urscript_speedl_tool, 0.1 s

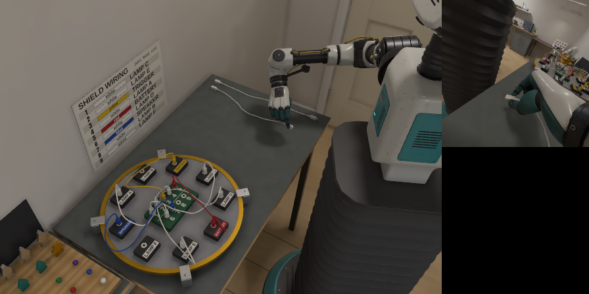R 249 1057 1129, 24 92 -32, -22 -27 -94, 0, tips 16 36 125, 16 58 126, 7 45 62, -10 43 56, -22 42 51. Base. Camera 1142, 0 72 69, 100 0 0

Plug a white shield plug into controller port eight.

speedl(in_tool([0.004, -0.004, 0.000, 0.00, 0.00, 0.00]), a=5)
rq_move(255)
set_thumb([0.000, 0.000, 0.000])
set_index([0.000, 0.000, 0.000])
set_middle([0.000, 0.000, 0.000])
set_ring([0.000, 0.000, 0.000])
set_little([0.000, 0.000, 0.000])
set_base([0.006, 0.009, 0.04])
